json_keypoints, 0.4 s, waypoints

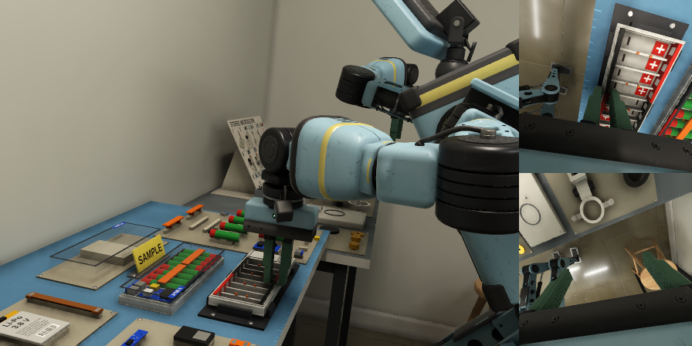R 305 -546 205, 0 0 -100, 0 -100 0, 110. L 331 444 35, 0 -1 -100, 99 14 0, 14. Base. Camera 80 1151 341, 38 -91 -18, -91 -40 9
{"right": {"points": [304.9, -545.7, 324.9, 304.8, -480.7, 204.9, 304.8, -610.7, 204.9]}, "left": {"points": [331.0, 444.7, 154.9, 347.3, 446.2, 34.9, 313.9, 441.5, 35.0]}, "base": [0.0, 0.0, 0.000]}

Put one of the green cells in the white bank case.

{"left": {"points": [351.3, 423.4, 183.6, 388.1, 427.8, 63.7, 315.1, 417.4, 63.6]}, "base": [-0.3, 0.2, 0.000]}
